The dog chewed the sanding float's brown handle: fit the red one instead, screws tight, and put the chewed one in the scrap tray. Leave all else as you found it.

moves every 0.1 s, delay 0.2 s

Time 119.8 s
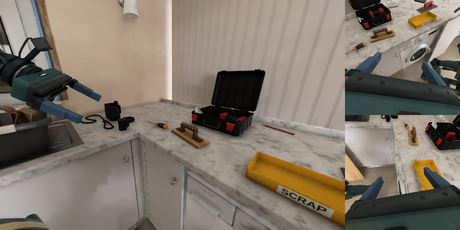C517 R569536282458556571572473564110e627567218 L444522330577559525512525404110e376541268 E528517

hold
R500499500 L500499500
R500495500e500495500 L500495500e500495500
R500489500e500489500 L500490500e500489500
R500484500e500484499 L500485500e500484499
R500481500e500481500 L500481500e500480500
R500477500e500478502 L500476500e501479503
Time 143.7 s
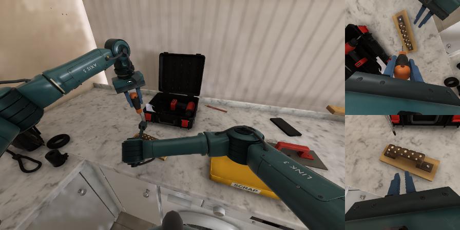C536 R468611341492574567599499512015e547564303 L459571365508599508408510463032e413536300 E500535

L488503505497529504500
L496501502499512502500
hold
hold
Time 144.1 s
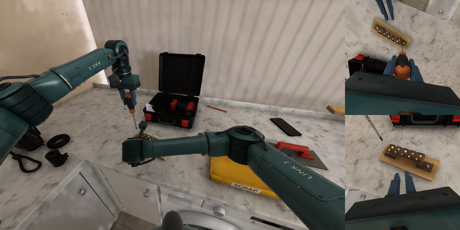C536 R468611341492574567599500512015e547564303 L451573368501600499403501522032e419534302 E500535

hold
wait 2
R498510520 L498512500
R497520537500501500500 L496525500
R497527535 L496528501
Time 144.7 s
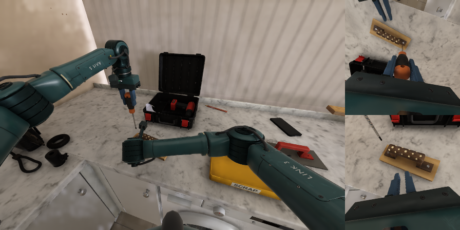C536 R468611341492574567599500512015e547564303 L451573368500600500403500525032e419534302 E500535

R498529523 L498521501
R499524510 L501510499
R500518503 L501503499
R500509500
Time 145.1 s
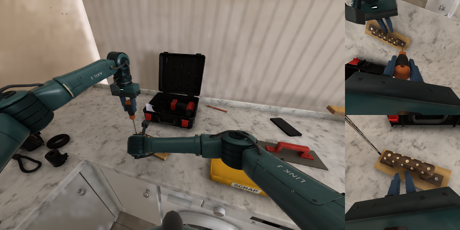C536 R467621354493574567599500511015e543567301 L450583368500600500403500525032e417539302 E500535

hold
hold
hold
hold
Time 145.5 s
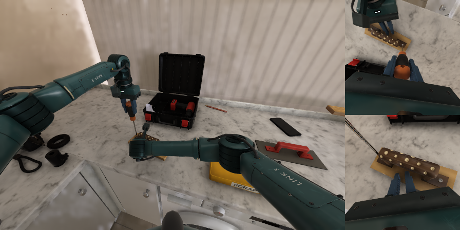C536 R466625355493573568599500511015e542569301 L450583368500600500403500525032e416539302 E500535

hold
L499500502
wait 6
L500508501
L500515500
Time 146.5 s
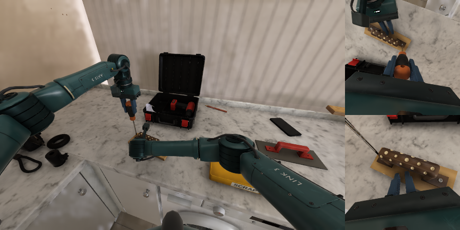C536 R467624355493573568599500511015e542569301 L450583368500600500403500525032e416539302 E500535

L500518500
L500514501
hold
L500508501
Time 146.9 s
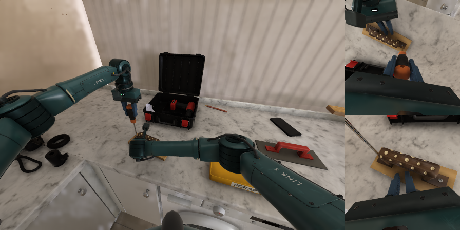C536 R467624355493573568599500511015e542569301 L450588368500600500403500525032e416541302 E500535

R500507500498500500500
hold
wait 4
L499507501499475499500
L499507501499450499500
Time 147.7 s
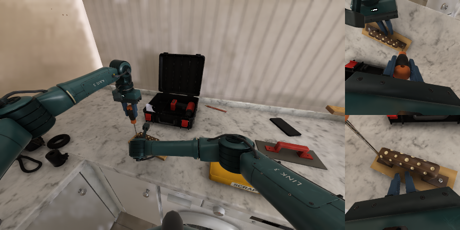C536 R466625355492573568599500511015e542569301 L450588368500600500403500525032e416542302 E500535

L499507501499440500500
L499507501499440500500
L499507500500438500500
L499507500500439500500
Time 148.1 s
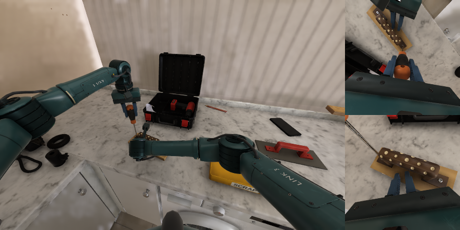C536 R466625355493573568599500511015e542569301 L450588368500600500405500469032e416542302 E500535

L499507501499439500500
L500506501499438499500
L500506500499439500500
L500506500499439500500
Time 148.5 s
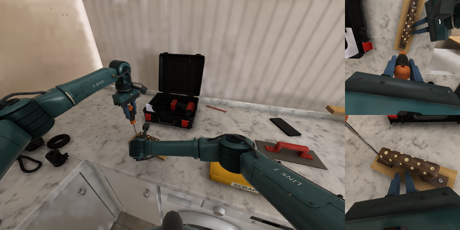C536 R466625355493573568599500511015e542569301 L450588368500600501466501406032e415543302 E500535

L500506501499439500500
L500506501499439500500
L500506501499439499500
L500506501499440499500
